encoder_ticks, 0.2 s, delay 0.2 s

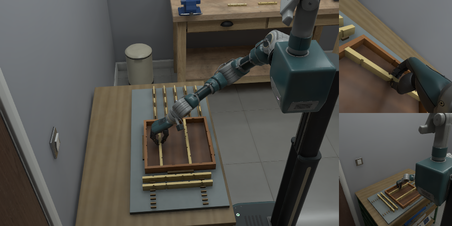R joints 26 34 -50 90 13 -55 49, 567 -140 873, 4 0 -100, 100 1 4, 7, tips 15 34 124, 23 56 125, 6 56 125, -10 43 56, -22 42 51. Torso joints 864. Base. Camera 562 1108 2147, -3 -75 -66, -100 6 -2
2348,2440,1482,3073,2198,1419,2606,7,15,34,124,23,56,125,6,56,125,-10,43,56,-22,42,51,864,0,0,2048

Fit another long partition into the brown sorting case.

2348,2440,1482,3075,2199,1416,2606,10,15,32,124,23,58,125,6,58,125,-11,43,56,-21,41,51,864,0,0,2048
